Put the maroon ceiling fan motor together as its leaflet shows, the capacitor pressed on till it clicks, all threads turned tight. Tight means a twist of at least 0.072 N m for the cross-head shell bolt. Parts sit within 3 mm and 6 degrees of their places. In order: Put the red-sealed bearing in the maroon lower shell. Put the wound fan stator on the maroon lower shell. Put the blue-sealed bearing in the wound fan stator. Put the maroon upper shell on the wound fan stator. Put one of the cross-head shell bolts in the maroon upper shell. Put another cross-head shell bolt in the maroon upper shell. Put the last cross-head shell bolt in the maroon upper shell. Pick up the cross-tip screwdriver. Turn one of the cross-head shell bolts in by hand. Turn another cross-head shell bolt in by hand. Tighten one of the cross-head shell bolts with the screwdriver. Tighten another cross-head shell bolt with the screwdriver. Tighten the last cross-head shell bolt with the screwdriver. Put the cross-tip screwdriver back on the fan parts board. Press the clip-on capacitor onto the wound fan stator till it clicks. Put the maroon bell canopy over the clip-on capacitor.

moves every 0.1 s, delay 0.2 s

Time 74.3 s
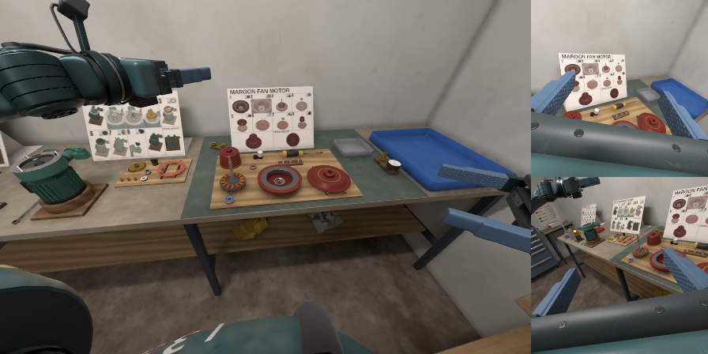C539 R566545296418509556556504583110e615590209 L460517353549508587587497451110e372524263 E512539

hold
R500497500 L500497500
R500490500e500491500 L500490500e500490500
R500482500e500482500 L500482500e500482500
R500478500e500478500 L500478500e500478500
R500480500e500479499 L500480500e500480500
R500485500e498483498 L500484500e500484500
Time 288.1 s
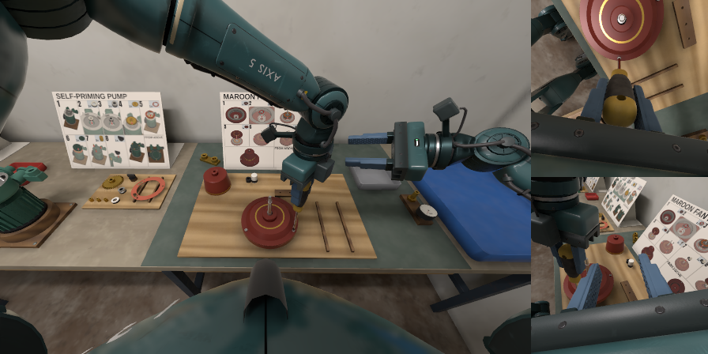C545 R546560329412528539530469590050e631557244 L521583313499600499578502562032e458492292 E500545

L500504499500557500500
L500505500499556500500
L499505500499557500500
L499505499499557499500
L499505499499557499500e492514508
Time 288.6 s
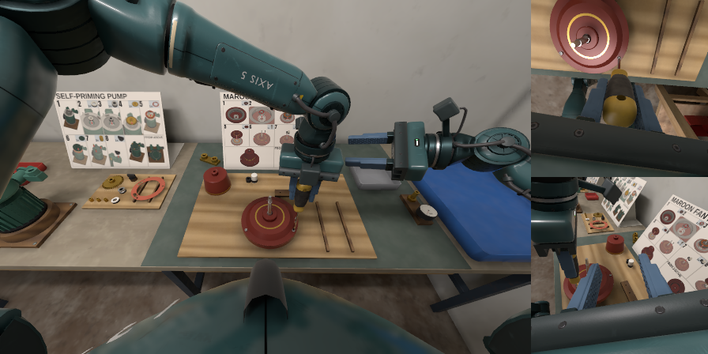C545 R546560329412528539530469590050e631557244 L521583313499600499593501464032e453500298 E500545

L499505499499557500500
L500505499499557500500
L499505499499557500500
L499505499499557500500
L499505499499556500500
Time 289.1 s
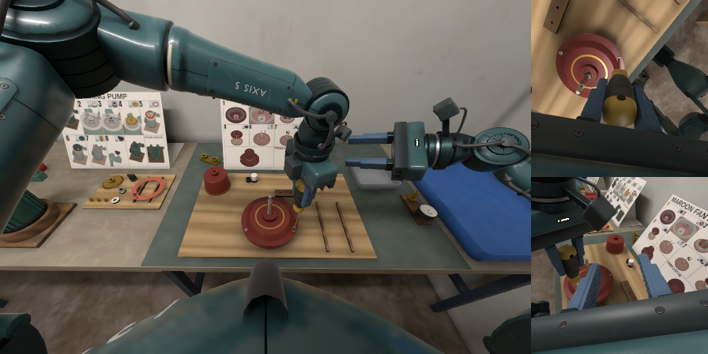C545 R546560329412528539530469590050e631557244 L521583312499600500516500401032e449507301 E500545

L499506500498556500500e496513505
L498506500498557500500
L498506499499557500500
L498506499499557500500
L499506500498556501500
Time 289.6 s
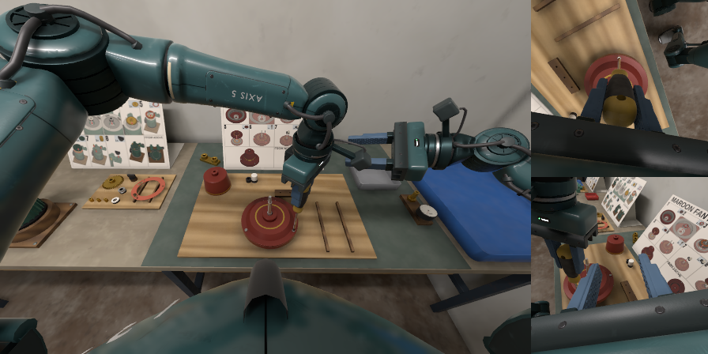C545 R546560329412528539530469590050e631557244 L520583312499600500423500436032e447513304 E500545

L499506500498553501500
L499506500499535500500
L498506500499514500500
hold
hold
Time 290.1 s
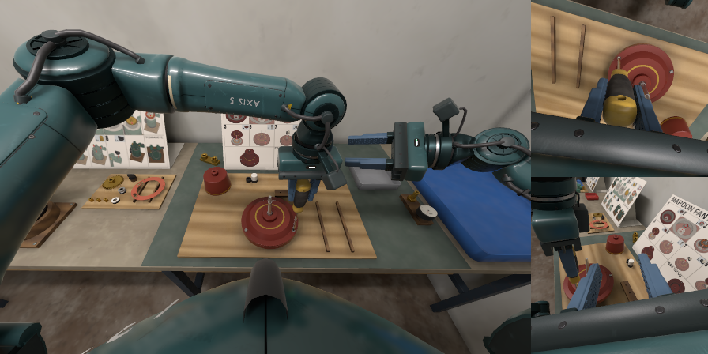C545 R546560329412528539530469590050e631557244 L520583313500600500400500500032e446517305 E500545

L499495499
L498483499499500500500e496490497
L491473500499491493500e477487496
L484475502499481486500e456492496
L482480507497476483500e449499495
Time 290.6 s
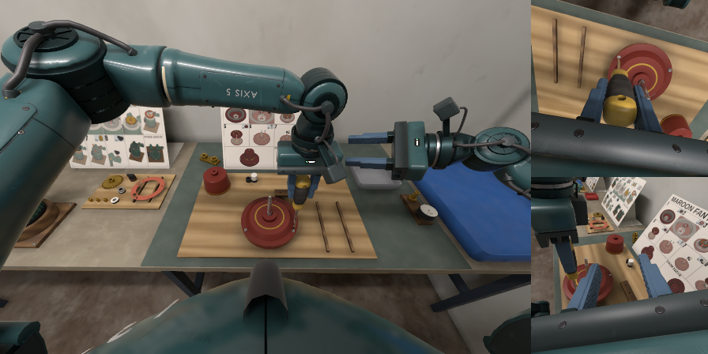C545 R546560329412528539530469590050e630557244 L518577312504600499400503495032e441514304 E500545

L484483510495475482500e453504493
L488486513494475482500
L491488517493476482500
L494492521491477482500
L497495524489478482500
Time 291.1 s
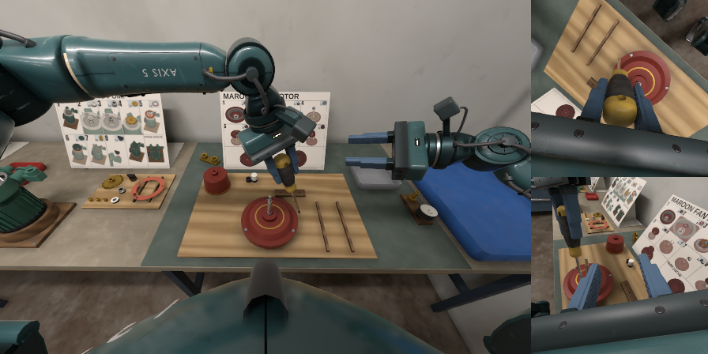C545 R546560329412528539530469590050e631557244 L511568318537593500420531449032e417516300 E500545

L500497529488478482500
L503500533487479482500
L506503536485480482500
L509504536485482483500
L506503524491489490500
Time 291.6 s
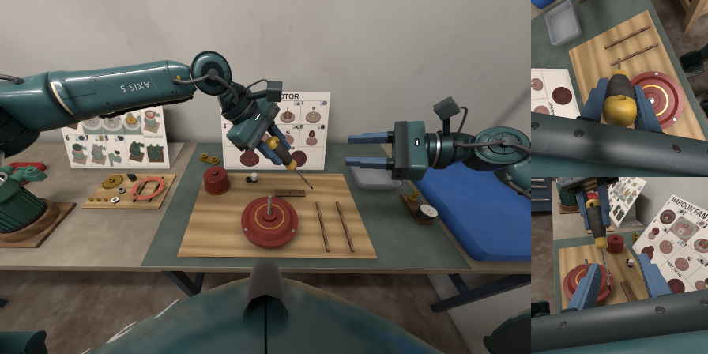C545 R546560329412528539530469590050e631557244 L512567335566576500460535415032e409529299 E500545

hold
hold
L500500499500500500500
R497502501
R484508507
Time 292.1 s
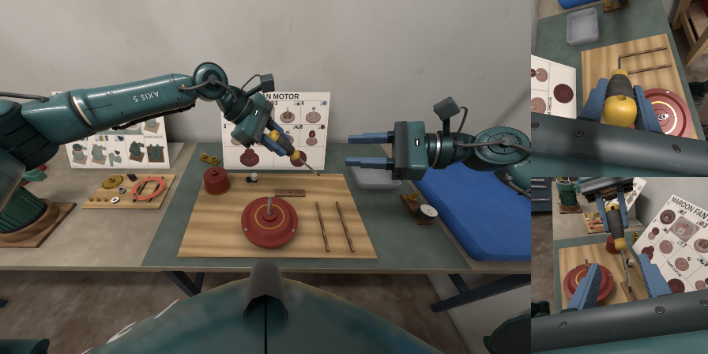C545 R546560329412528539530469590050e631557244 L513568341572570501471530409032e410533300 E500545

R469514514
R462517517
R462517516
R466514514
R471511513500500500500
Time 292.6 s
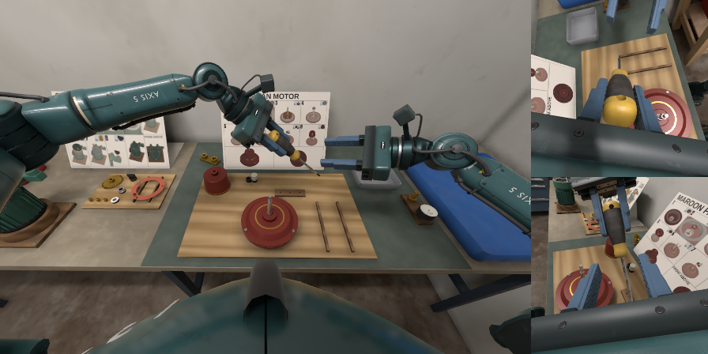C545 R530567336412528538529469590050e623568256 L513568340572570501471530409032e410533300 E500545

R474509512
R476508511
R485505506
hold
hold
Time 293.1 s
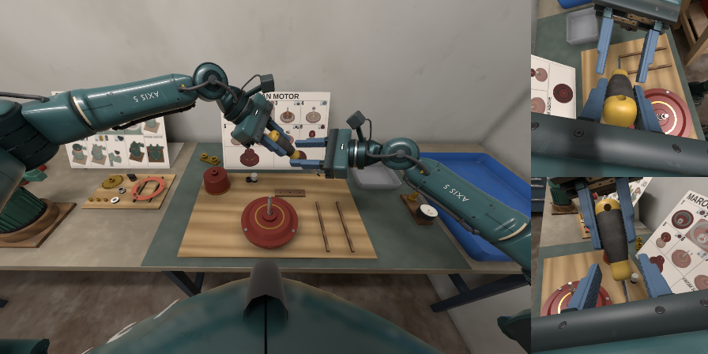C545 R517572342412528538529469591050e615573267 L513568340572570500471530409032e410533300 E500545

R501500500500500500464
R500500500
hold
hold
hold
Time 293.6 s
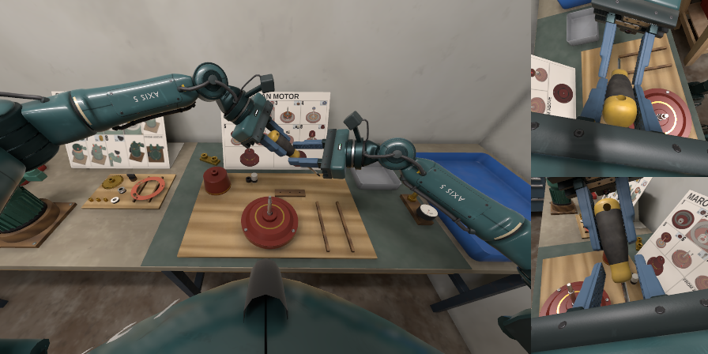C545 R517572342412528538529469591031e615573267 L513568340572570500471530409032e410533300 E500545

hold
hold
hold
L500500500501500499524
hold
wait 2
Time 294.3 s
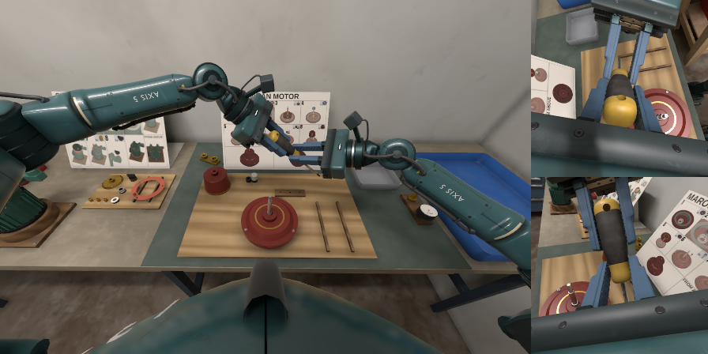C545 R517572341412529538529469590026e615573267 L513568340572569501471531409038e410533300 E500545

hold
hold
L494494500
L482482500
L472473499e481486489
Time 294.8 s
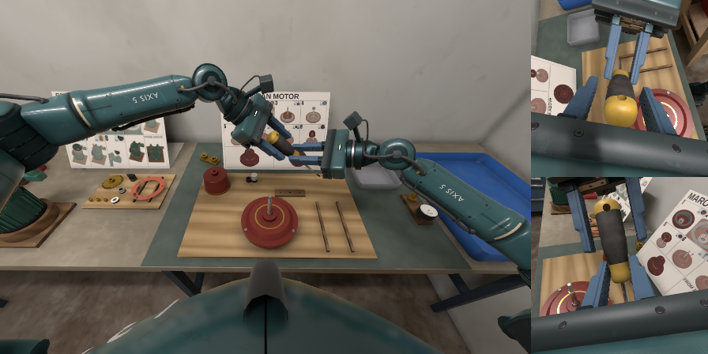C545 R517572342412528538529469591026e615573267 L513568340572569501471531409056e409533299 E500545

L470471499
L477478499
L490490499
L498498500
hold
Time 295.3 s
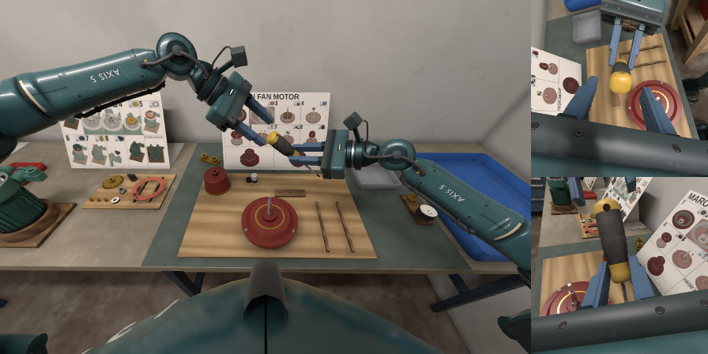C545 R517572342412528538529469591026e615573267 L500556340572569501472531409056e401528294 E500545

hold
R505514510496498494500 L493504499498492500500
R511529520493496487500 L486509498496485500500
R513535523491495485500 L482510498495482500500
R514534523491496484500 L483511498495482501500
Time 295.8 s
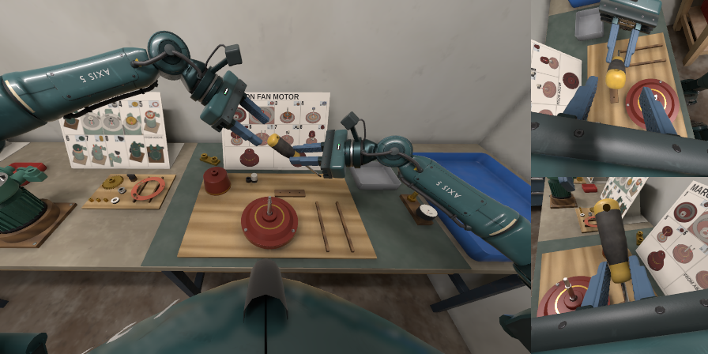C545 R519578346414538534524472593026e613573270 L497558340572569507482529406056e397528292 E500545

R515534523491496484500 L483511498495483501500
R514534523491496484500 L483510498495483500500
R514534523491495484500 L482510498496482500500
R515533523492495484500 L482510497496483501500
R515533523492496485500 L482511497495483501500
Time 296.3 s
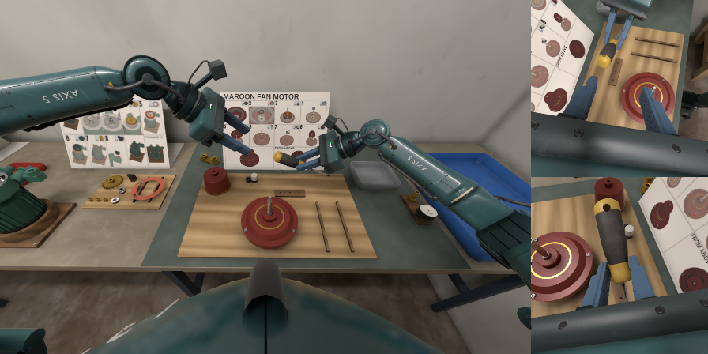C545 R527597358427566517508484598026e603569283 L488563339566571524514520403056e388526284 E500545

R515533523491496485500 L482511498495483500500
R514531522492496485500 L483510498495483500500e493494490
R513529520493496485500 L484510497496484500500e493494490
R510526513495498490500 L484510496496484501500
R505524505 L482510497495483501500
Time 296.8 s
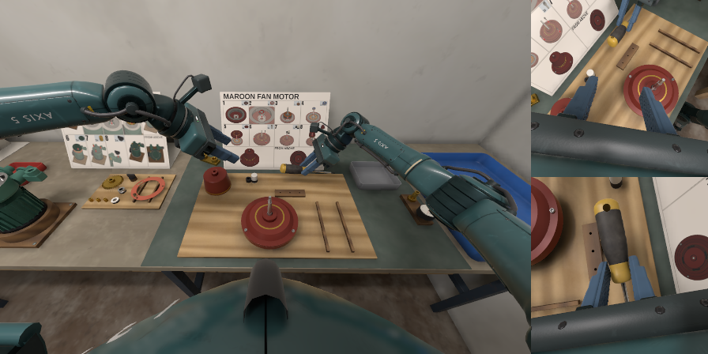C545 R535614370447585499497500600026e583562298 L478569337555574538544513411056e383523278 E500545

R502524502500500499500 L482511497495483500500
R500523501 L482511497496483500500
R499515500 L481512496495482501500
R500507500 L481511496495482501500
L482510496495483500500
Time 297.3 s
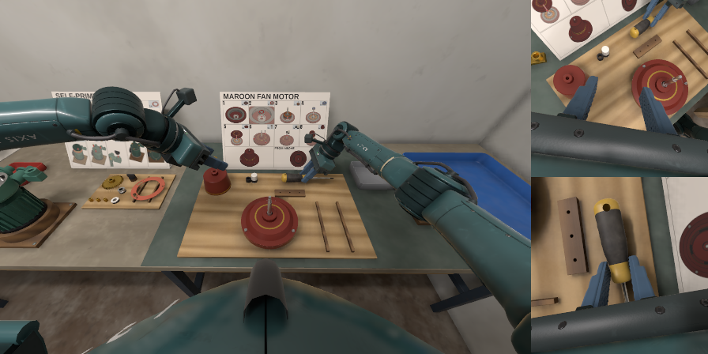C545 R536626371451587496496502600026e575564300 L468575336540579547570506429056e380524274 E500545

L481511496495483500500
R500500500 L481512496495482501500e499499498
L482512495495482501500
L482510496496483501500
L481511495496483501500
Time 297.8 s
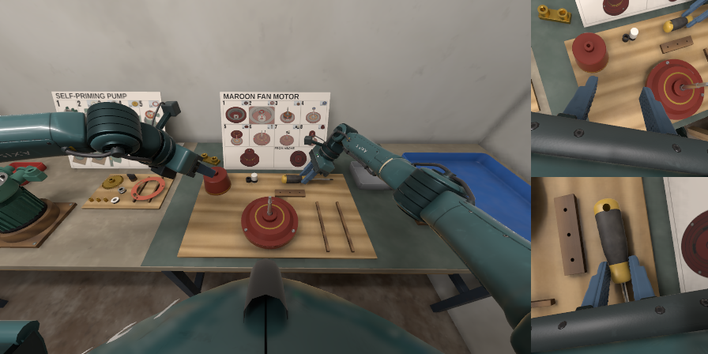C545 R536626371451587497496502600026e575564300 L458581333523583551590502456056e379525272 E500545

L481511495495482500500
L481511495495482500500
L481511495495483501500
L481511495495483501500
L487508497497487500500
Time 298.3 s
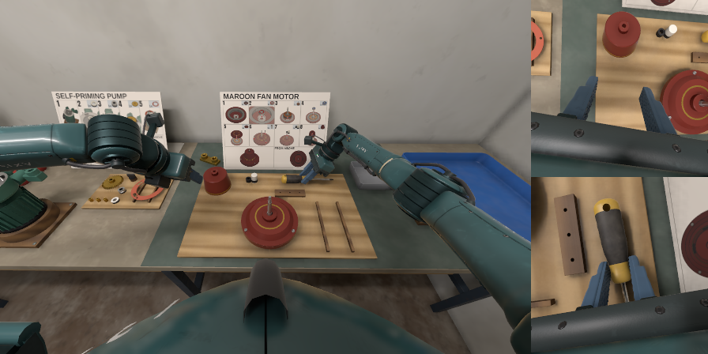C545 R536626371450587497496502600026e575564300 L448586331506587548599501487056e378527271 E500545

L495503498
hold
L500500500
R500500500500500500522 Le502495501
hold
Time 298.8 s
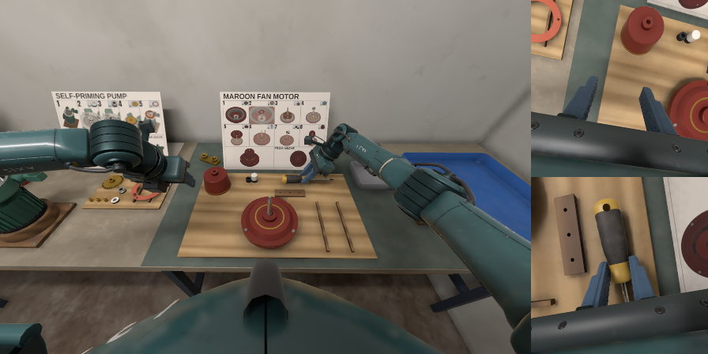C545 R536626371450587497496502600026e575564300 L444588330500589546600501499056e378527271 E500545

hold
hold
hold
hold
R500489500
R500478500
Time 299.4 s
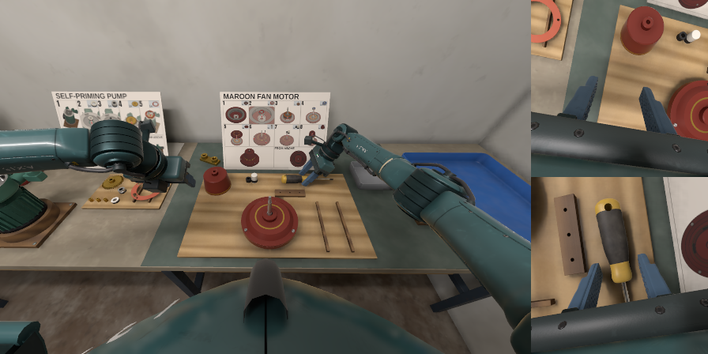C545 R536626371450587497496502600048e575564300 L444589330500589546600501499056e378526271 E500545

R500473500
R496476500500501500500
R477484500500506500500
R456493500500510500497
R445498499500512500500
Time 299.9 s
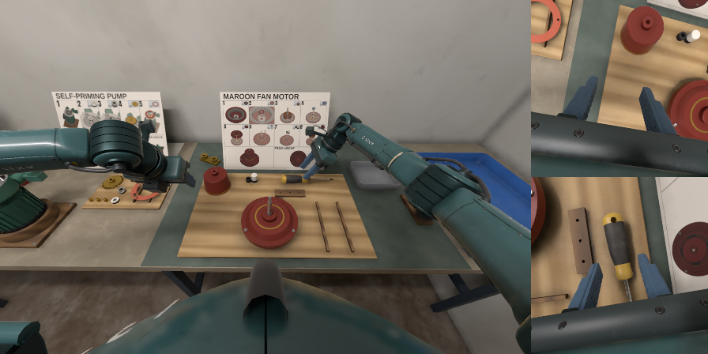C545 R534615371451587498498501600048e579561300 L444589330500589546600501499056e378526271 E500545

R444499500500513500500
R445498500500513500500
R446497500500513500500
R446498499501513500500
R449498499501512500500
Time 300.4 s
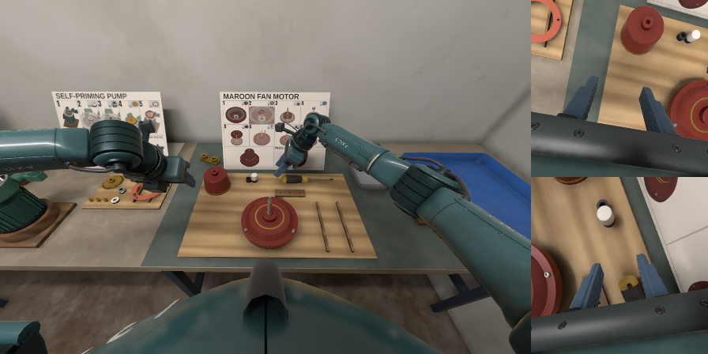C545 R505614371452587509521502598045e568562302 L444589330500589546600501499056e378526271 E500545

R468498500500508500500
hold
hold
hold
hold
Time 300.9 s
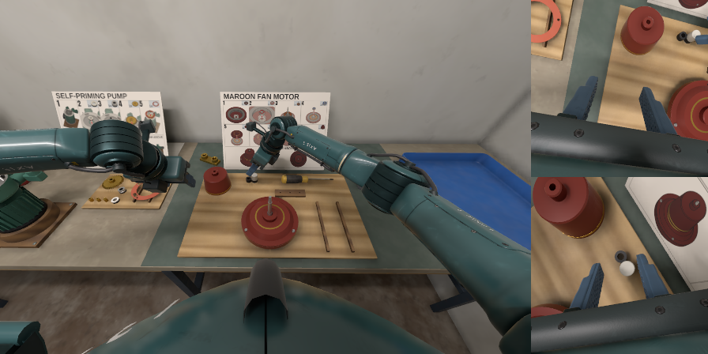C545 R488613371454587516535501594045e559562303 L444589330500589546600501499056e378526271 E500545

hold
R501512503500499500500
R502523505
R501528504
R500526501
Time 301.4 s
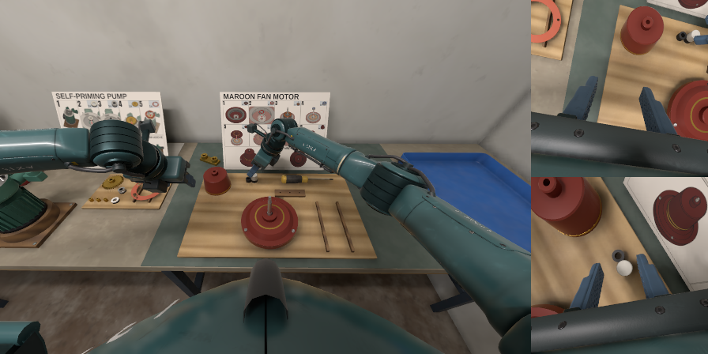C545 R488618372454587516534501594045e557563302 L444589330500589546600501499056e378526271 E500545

R500517500
R500507500
hold
hold
R500500500500500500466
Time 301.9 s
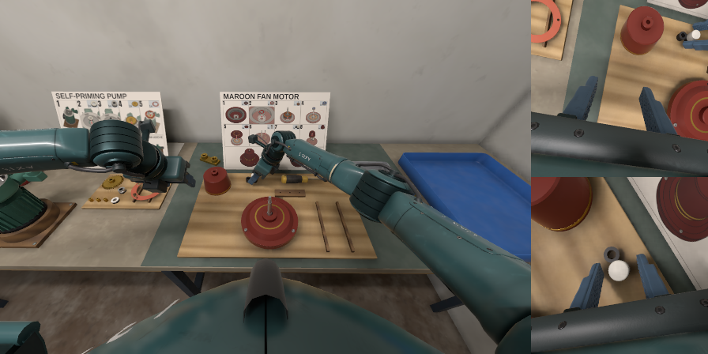C545 R488626372454587516534501594045e554566301 L444589330500589546600501499056e378526271 E500545

hold
hold
hold
hold
hold
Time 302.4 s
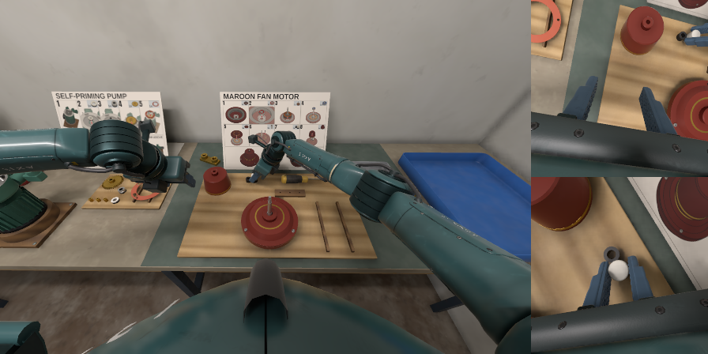C545 R488626372454587516534501594022e554566301 L444589330500589546600501499056e378526271 E500545

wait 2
R500486500
R501470499
R504459491
R507456482500499500500
R509455477
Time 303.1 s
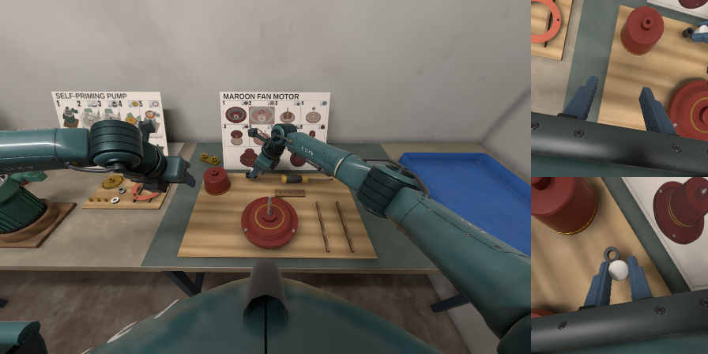C545 R489615371454587516534501594022e560562303 L444589330500589546600501499056e378526271 E500545

R509454476
R510456473
R512461469499499500500e527492496
R515475462
R517489455
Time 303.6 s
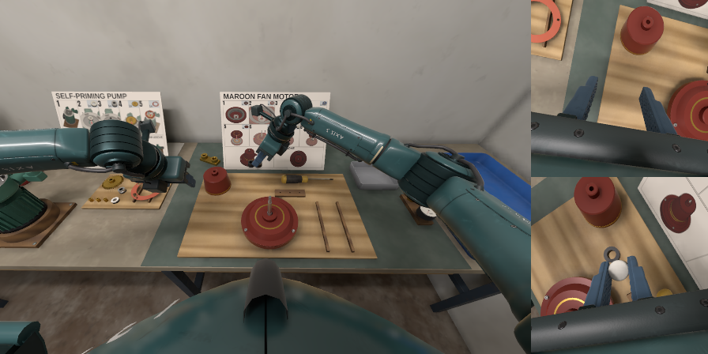C545 R495591357454587516533500594022e578556302 L444589330500589546600500499056e378526271 E500545

R519497451499499500500
R519500451499498500500
R519501451
R518501454
R511500470
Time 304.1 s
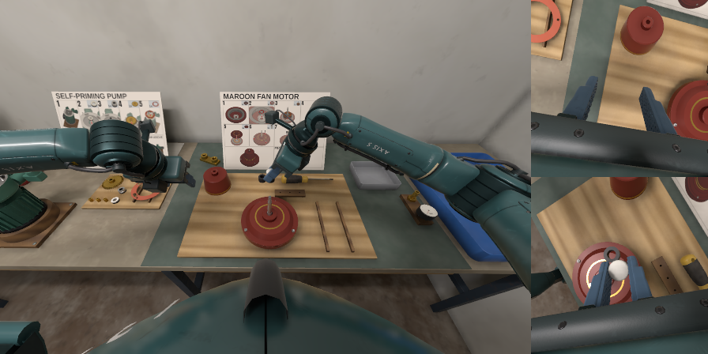C545 R504588332454587516532500595022e596558293 L444589330500589546600500499056e378526271 E500545

R503500489499499500500
hold
hold
R500502499500503500500
R500503499500505501500
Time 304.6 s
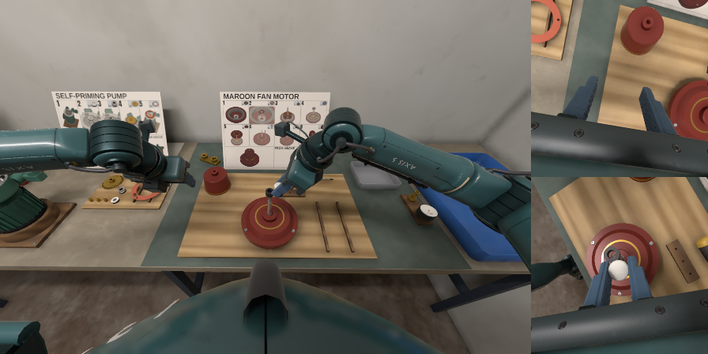C545 R507588324454587514531501595022e601558290 L444589330500589546600501499056e378526271 E500545

R500506499
R500508500500501500500
R500513500
R500516500
R500511500
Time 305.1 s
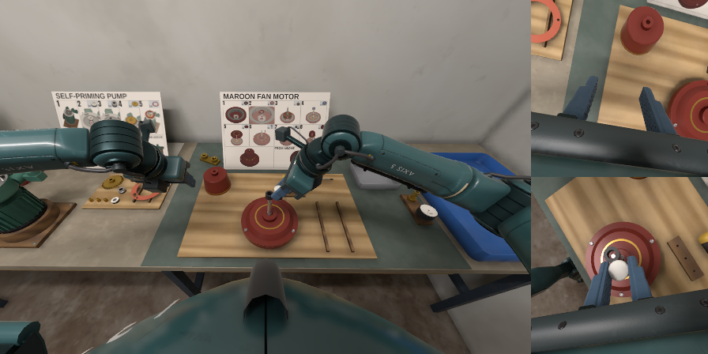C545 R507592324454587517536501593022e601560289 L444589330500589546600501499056e378526271 E500545

hold
hold
hold
R501501500500501500500
R501502499
R501505499500501500500
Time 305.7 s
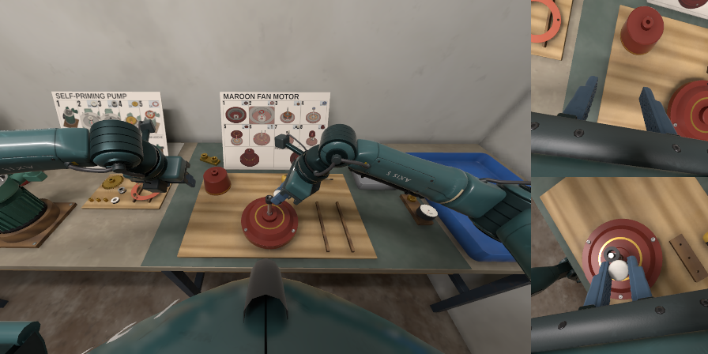C545 R507595324454587517536501593022e601562288 L444589330500589546600501499056e378526271 E500545

R501508500
R500515500
R500520500
R500521500500500499500
R500518500
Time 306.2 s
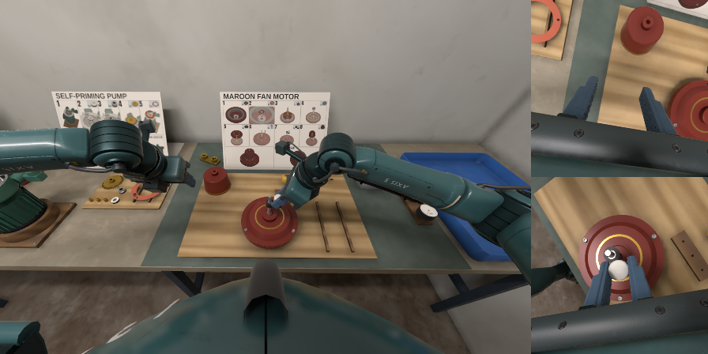C545 R508601324454587517537501593022e602565287 L444589330500589546600501499056e378526271 E500545

R500514499500500499500
R501513499500500498500
R500513499
R500515499499500497500
R500514500
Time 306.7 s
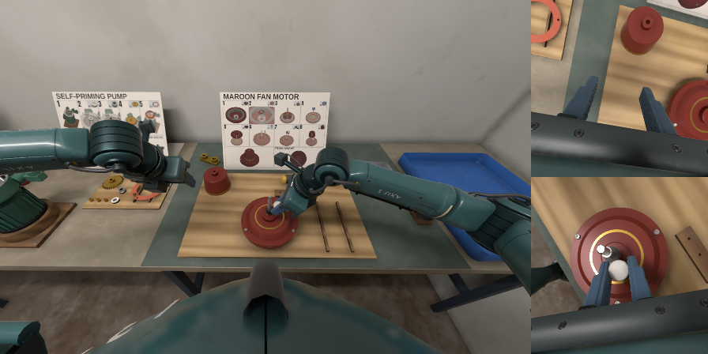C545 R507607324455587518537500593022e602567286 L444589330500589546600501499056e378526271 E500545

hold
hold
R500505499499500499500
R500500499499500500500
R500499499
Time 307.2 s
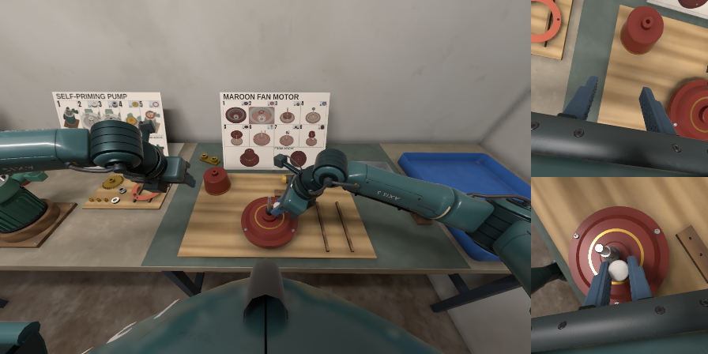C545 R508608324455587518537500593022e602567286 L444589330500589546600501499056e378526271 E500545

hold
hold
hold
R500499500499500501520
hold
R500499500500500500500
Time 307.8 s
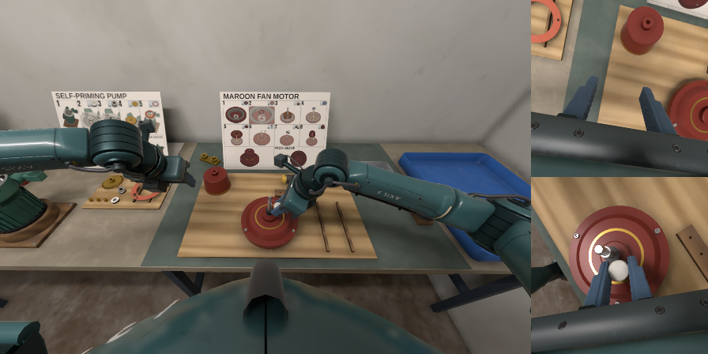C545 R508608323455588517537501593024e602567285 L444588330500589546600501499056e378526271 E500545

L500500500
hold
hold
R500483500 L505506518501501500500
R500466500 L511513537502502500490
R500460501 L514516544502503500500
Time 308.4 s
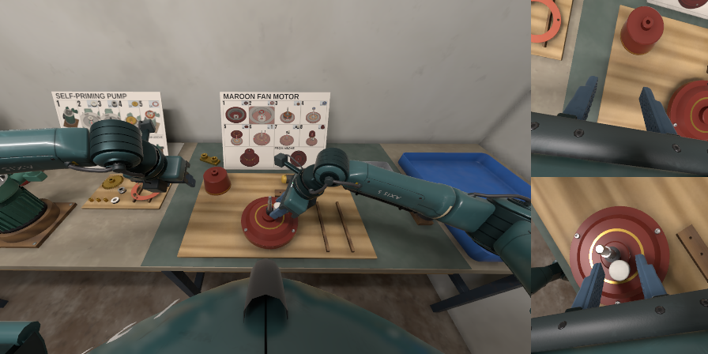C545 R508607323455588517537501593042e602566286 L444589330500589546600501498056e379526273 E500545

R502463501500501500500 L513515543502503500500
R511476502500508500500 L513514543503503500500
R522492503500515500500 L513515543503503499500e524505524
R527499504499518500500e518494487 L513515543503503499500
R527500504499518499500 L512513540503502500500
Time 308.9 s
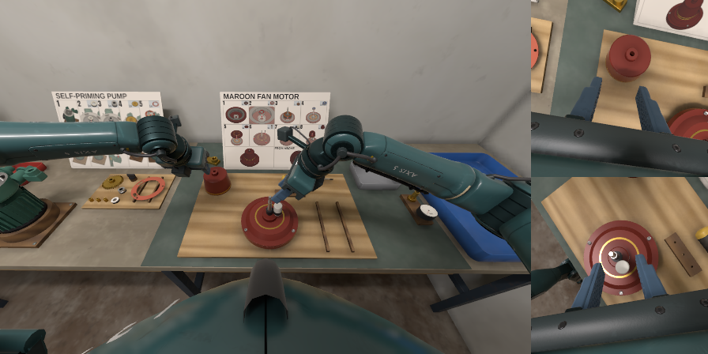C545 R511590324456587521545501590042e605560287 L451597354503587549600501494046e391530287 E500545

R527499504500518499500 L508508525502501500500
R528500504500518500500 L503503509
R528499504500518500500
R528499503500518499500
R528499503499518499500
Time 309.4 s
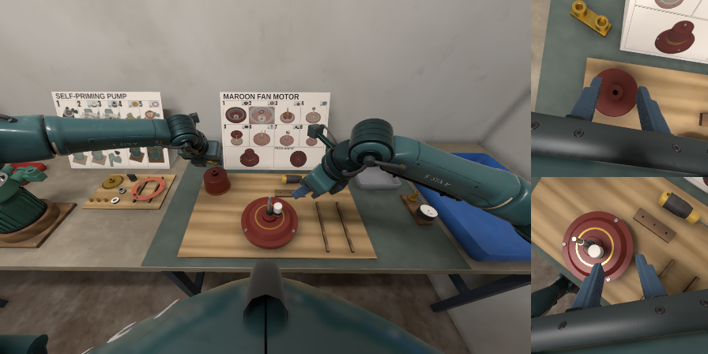C545 R526589326466588534572501569042e613557279 L455602367504586552600500491046e398532293 E500545

R528500503499518499500
R528499504500518500500
R528499504500518500500
R528499503500518499500
R528500503500518499500
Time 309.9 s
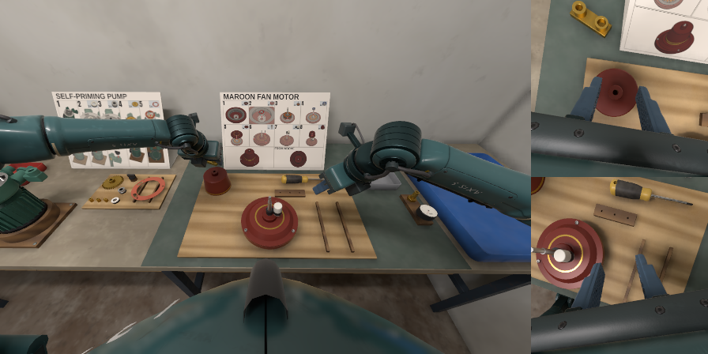C545 R541589328480588543591501541042e619555272 L455602367504585552600500491046e397532292 E500545

R528499503500518499500
R528499502499518499500
R528499502499518500500
R526499502500517500500
R516499502500510499500
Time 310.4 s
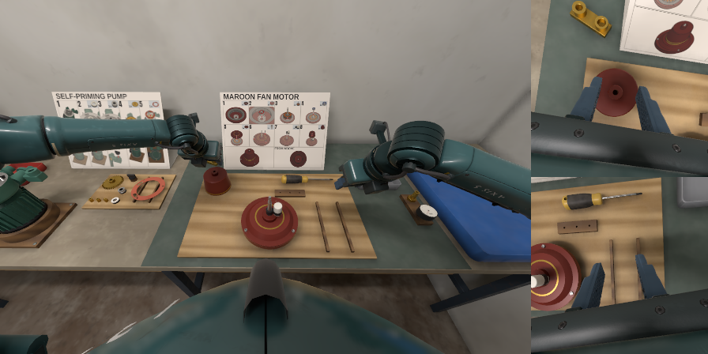C545 R557588330497589546600500508042e623553267 L455602367504585552600500491046e397532292 E500545

R506500501
hold
R500500500500500500500
L500502500
L500512501
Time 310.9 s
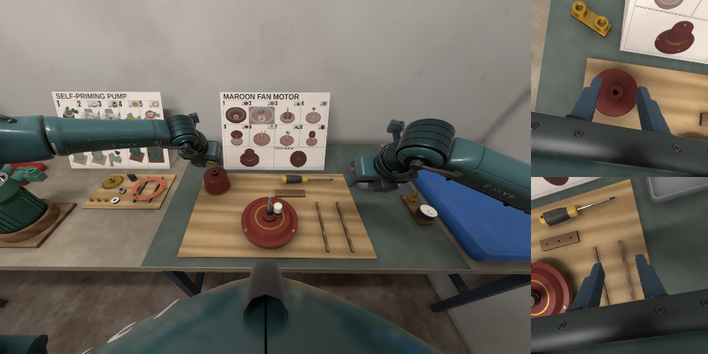C545 R563588330503589546600499495042e624553266 L455602367504585552600500491046e397532292 E500545

L499523501
L499525500
L500520500
L500512500
L500505500
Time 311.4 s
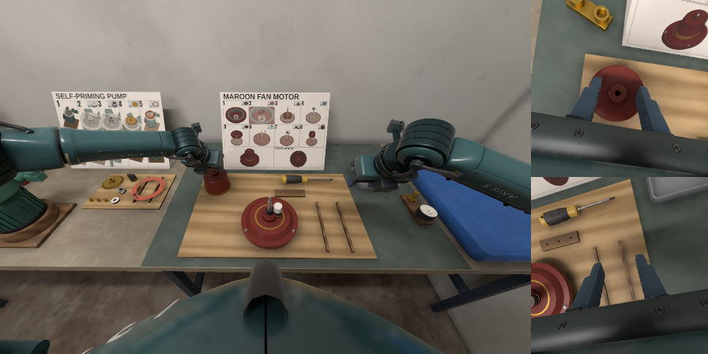C545 R563588330503589546600499495042e624553266 L455612367504586552600500491046e399537293 E500545

hold
hold
L500500500500500500465
hold
hold
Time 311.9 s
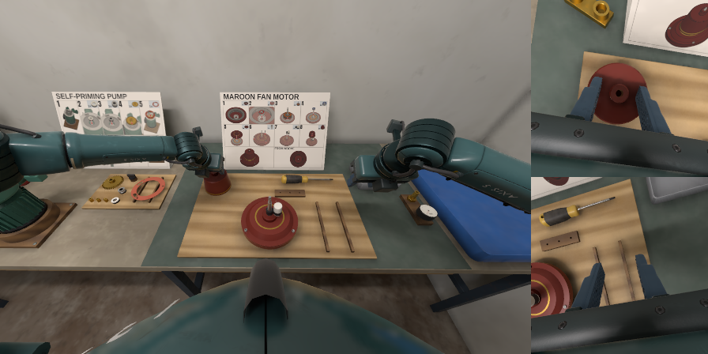C545 R563588330503589546600499495042e624553266 L455613367504585552600500491042e399538294 E500545

hold
hold
hold
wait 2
L500486500
L501470499
